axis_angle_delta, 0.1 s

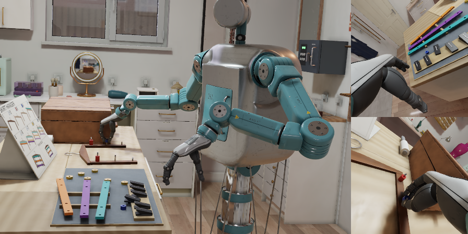R 330 -687 41, 4 0 -100, 70 -71 3, 10, tips 15 34 124, 24 59 125, 6 61 125. L 380 291 125, 0 0 -100, -100 0 0, 96, tips 15 12 123, 21 -106 124, 4 -106 125. Base. Camera 1002 1556 530, -41 -90 -15, -91 41 5

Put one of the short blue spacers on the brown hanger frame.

right position: 0.0 0.0 -1.1; gripper: 0.0; thumb: 0.1 0.6 -0.2; index: -0.1 -0.3 -0.1; middle: 0.0 -0.3 -0.1
left position: 0.0 0.0 0.0
